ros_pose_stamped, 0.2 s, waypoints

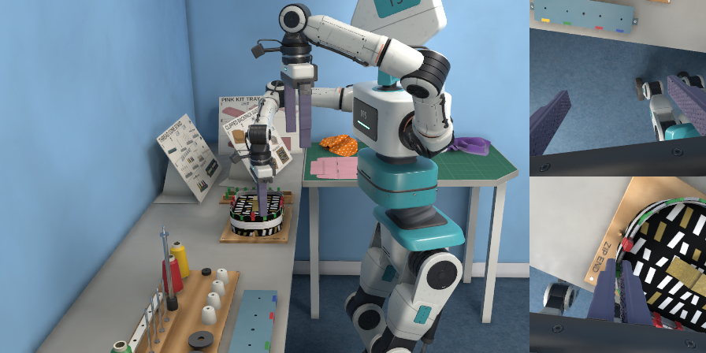R 456 -80 100, 0 0 -100, 4 -100 0, 7. L 430 329 463, 0 0 -100, 0 -100 0, 128. Base. Camera 705 1496 790, -15 -93 -34, -98 18 -4
right_pose: {position: {x: 0.4559, y: -0.0802, z: 0.1003}, orientation: {x: -1.000, y: -0.018, z: 0.000, w: 0.001}}
right_gripper: {position: 0.0069}
left_pose: {position: {x: 0.4303, y: 0.3294, z: 0.4631}, orientation: {x: 1.000, y: 0.000, z: 0.000, w: 0.000}}
left_gripper: {position: 0.1280}
base: {forward: 0.0000, left: 0.0000, turn_left: 0.000}

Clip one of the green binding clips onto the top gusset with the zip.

right_pose: {position: {x: 0.4559, y: -0.0802, z: 0.0994}, orientation: {x: -1.000, y: -0.018, z: 0.000, w: 0.000}}
right_gripper: {position: 0.0209}
left_pose: {position: {x: 0.4304, y: 0.3294, z: 0.4629}, orientation: {x: 1.000, y: 0.000, z: 0.000, w: 0.000}}
base: {forward: -0.0002, left: 0.0000, turn_left: 0.000}
